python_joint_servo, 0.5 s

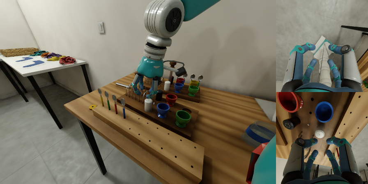R joints 88 71 -103 131 70 -59 6, 380 -253 112, 19 4 -98, 20 98 8, 35, tips 0 -25 122, 24 0 122, 0 24 122, -25 0 122. L joints 107 82 -115 127 -81 62 49, 364 316 180, 1 -1 -100, 99 -15 1, 49, tips 0 31 123, 31 0 123, 0 -31 123, -32 0 123. Torso joints 448. Base. Head -36 30. Camera 150 -53 285, 70 -51 -50, -59 -81 0
right.servo_j([1.542, 1.234, -1.792, 2.282, 1.226, -1.029, 0.098])
right.gripper.move(0.035)
right.move_thumb(0.000, -0.025, 0.122)
right.move_index(0.024, 0.000, 0.122)
right.move_middle(0.000, 0.024, 0.122)
right.move_ring(-0.025, 0.000, 0.122)
left.servo_j([1.874, 1.432, -1.999, 2.219, -1.420, 1.087, 0.863])
left.gripper.move(0.049)
left.move_thumb(0.000, 0.031, 0.123)
left.move_index(0.031, 0.000, 0.123)
left.move_middle(0.000, -0.031, 0.123)
left.move_ring(-0.032, 0.000, 0.123)
torso.move(0.448)
base.move(0.000, 0.000, 0.000)
head.move(-0.629, 0.525)

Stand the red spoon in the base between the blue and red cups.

right.servo_j([1.678, 1.058, -1.736, 2.128, 1.532, -1.117, -0.658])
right.gripper.move(0.006)
right.move_thumb(0.000, -0.014, 0.119)
right.move_index(0.012, 0.000, 0.119)
right.move_middle(0.000, 0.012, 0.119)
right.move_ring(-0.013, 0.000, 0.119)
left.gripper.move(0.050)
left.move_thumb(0.000, 0.031, 0.122)
left.move_middle(0.000, -0.031, 0.122)
